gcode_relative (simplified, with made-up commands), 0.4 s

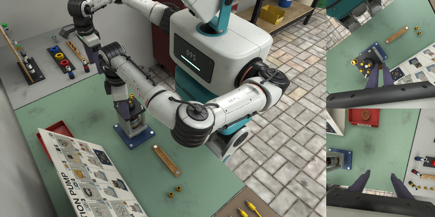R 377 -361 192, 0 0 -100, 4 -100 0, 77. L 398 -49 184, -1 0 -100, 41 91 0, 14. Base. Camera 574 458 815, -36 -54 -76, -82 57 -1

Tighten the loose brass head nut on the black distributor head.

T2 G91 G1 X-0.2 Y0.1 Z-0.1 A0.2 B-0.2 C-27.7 S0.0
